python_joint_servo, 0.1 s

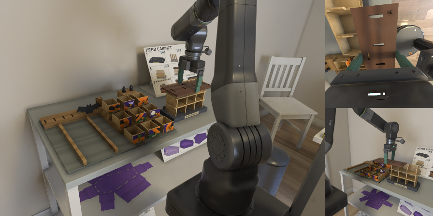R joints 22 29 87 1 64 67, 466 -234 201, 1 2 -100, -100 -1 -1, 95. Torso joints 469. Base. Camera -162 448 547, 68 -58 -45, -62 -78 7
arm.servo_j([0.390, 0.503, 1.526, 0.019, 1.112, 1.166])
arm.gripper.move(0.095)
torso.move(0.469)
base.move(0.000, 0.000, 0.000)

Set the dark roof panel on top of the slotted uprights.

arm.servo_j([0.493, 0.550, 1.458, 0.013, 1.132, 1.066])
arm.gripper.move(0.085)
